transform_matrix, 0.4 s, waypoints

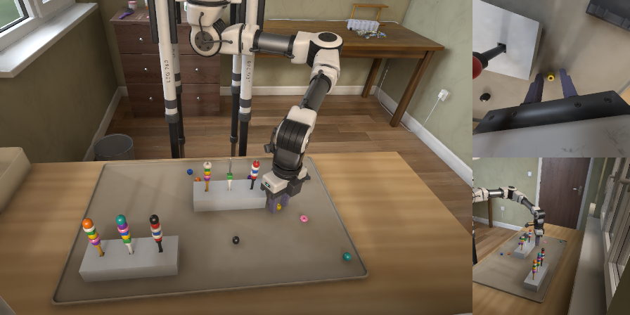R 701 163 799, 0 0 -100, -50 86 0, 32. Base. Camera 1180 -34 1366, -76 12 -63, 11 99 5
matrix: -0.865 -0.502 0.005 0.701 -0.502 0.865 0.003 0.163 -0.006 0.001 -1.000 0.799; gripper: 0.032
base: 0.000 0.000 0.000

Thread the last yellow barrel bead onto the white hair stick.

matrix: -0.865 -0.502 0.006 0.702 -0.502 0.865 0.003 0.163 -0.007 0.000 -1.000 0.799; gripper: 0.001
